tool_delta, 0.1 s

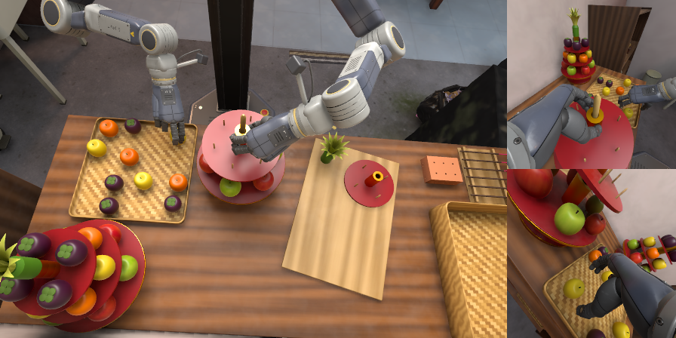R -187 718 414, -20 98 -6, 29 0 -96, 78, tips 15 0 124, 24 93 125, 6 93 125, -10 41 66, -21 39 59. L 9 563 309, -44 79 43, 70 0 71, 28, tips 15 -22 124, 23 -66 126, 6 -66 126, -10 -43 56, -22 -42 51. Base. Camera 809, 5 93 37, 100 -6 0

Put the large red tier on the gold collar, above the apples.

R500500500t500500500i500500500m500500500r500500500l499500500 L487499516500500500485t502481495i499510498m500509497r500500500l500500500
